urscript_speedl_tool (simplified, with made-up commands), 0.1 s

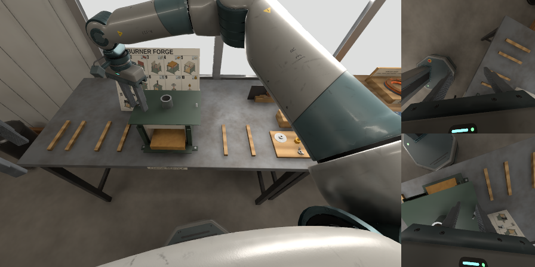R -239 423 451, 0 100 0, -89 0 45, 46. L -472 362 199, 0 100 0, -52 0 85, 96. Base. Camera 1349, 0 80 60, 100 0 0

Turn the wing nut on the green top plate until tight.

right: speedl(in_tool([-0.114, 0.029, 0.002, 0.00, 0.00, 0.00]), a=5)
right: rq_move(162)
left: speedl(in_tool([0.000, 0.000, 0.000, 0.00, 0.00, 0.00]), a=5)
left: rq_move(64)
set_base([0.000, 0.000, 0.00])
